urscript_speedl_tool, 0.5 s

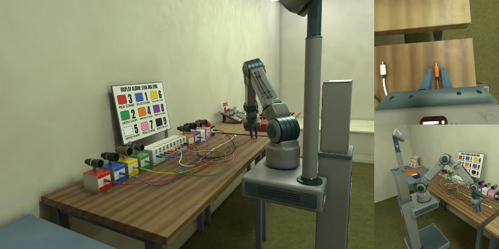R 430 419 1726, 18 94 28, 86 -1 -51, 20. Base. Camera 440, -1 18 98, 100 5 0

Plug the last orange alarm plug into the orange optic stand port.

speedl(in_tool([-0.002, 0.000, 0.011, 0.00, 0.00, 0.00]), a=5)
rq_move(254)
set_base([0.000, 0.000, 0.000])
